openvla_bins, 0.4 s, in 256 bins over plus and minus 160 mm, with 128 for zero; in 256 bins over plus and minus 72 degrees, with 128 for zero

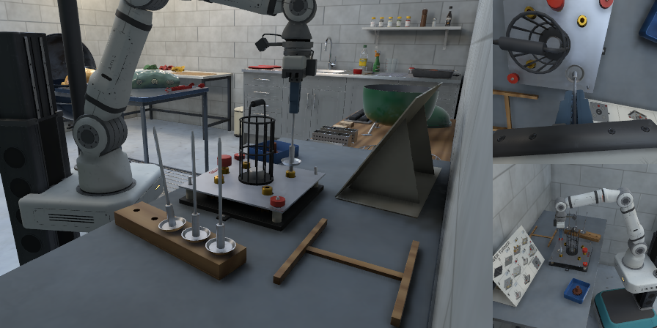R 115 -136 878, -1 95 31, 29 -30 91, 5. Base. Camera 356, 1 -95 -31

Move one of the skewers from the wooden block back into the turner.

128 135 130 128 128 128 0 128 128 128
